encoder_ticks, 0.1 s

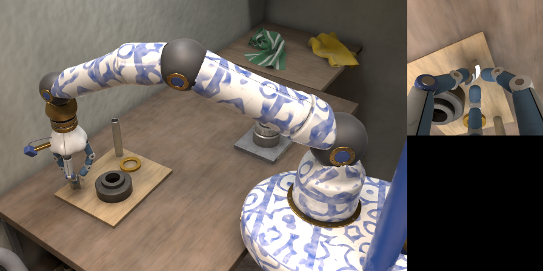R joints -16 58 -19 61 18 63 62, 662 70 58, 0 0 -100, 43 -90 0, 20, tips 0 -18 147, 15 9 147, -16 9 147. Torso joints 577. Base. Camera 68 760 817, 27 -75 -60, -94 -35 1
1867,2712,1835,2744,2250,2762,2752,20,0,-18,147,15,9,147,-16,9,147,577,0,0,2048

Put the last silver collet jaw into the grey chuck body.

1867,2712,1835,2744,2250,2762,2752,9,0,-13,147,9,5,147,-12,6,147,577,0,0,2048
